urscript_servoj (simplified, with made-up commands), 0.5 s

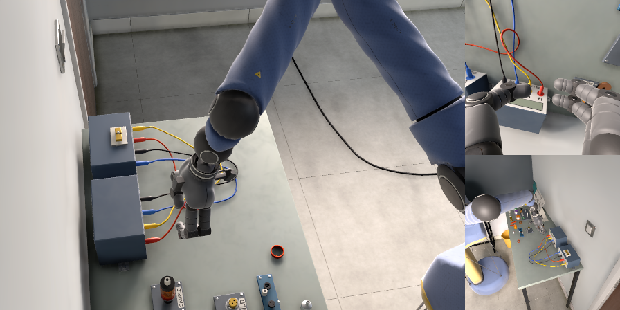R joints -20 120 21 127 -68 7 57, 607 -508 119, 21 -10 -97, 10 99 -9, 36, tips 0 -30 159, 15 28 160, -15 29 160. Torso joints 566. Base. Camera 882 180 1248, -31 -55 -77, -90 42 6
servoj([-0.3467, 2.0962, 0.3600, 2.2138, -1.1872, 0.1299, 0.9891])
rq_move(194)
set_thumb([0.000, -0.030, 0.159])
set_index([0.015, 0.028, 0.160])
set_middle([-0.015, 0.029, 0.160])
set_torso([0.566])
set_base([0.000, 0.000, 0.0000])

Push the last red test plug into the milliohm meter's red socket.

servoj([-0.1824, 2.0384, 0.2768, 2.4527, -1.2301, -0.2185, 1.1287])
set_index([0.015, 0.029, 0.161])
set_middle([-0.015, 0.028, 0.160])
set_base([0.000, 0.000, -0.0010])
